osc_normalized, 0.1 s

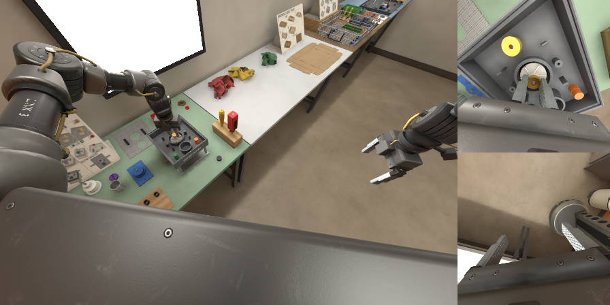R 419 -440 1127, 0 0 -100, -100 6 0, 110. L 560 359 971, 0 0 -100, 15 -99 0, 24. Base. Camera 117 10 1596, 51 8 -86, 15 -99 0

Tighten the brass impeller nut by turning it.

[0.000, 0.000, 0.000, 0.000, 0.000, 0.000, -1.00, 0.001, -0.001, -0.002, 0.000, 0.000, -0.314, 1.00, 0.000, 0.000, 0.000]
